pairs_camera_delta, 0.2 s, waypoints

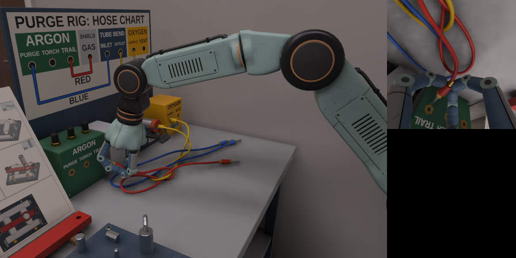R -181 109 758, -23 87 43, -36 33 -87, 6, tips 0 -17 132, 4 5 131, -7 6 130. Base. Camera 419, 2 -93 -36

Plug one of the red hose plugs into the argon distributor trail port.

position x=-1 y=-2 z=+0 rotation rx=+0.0 ry=+0.1 rz=+0.1 grip=+6 thumb thumb_x=+0 thumb_y=+22 thumb_z=-17 index index_x=-23 index_y=-15 index_z=-26 middle middle_x=+22 middle_y=-15 middle_z=-24
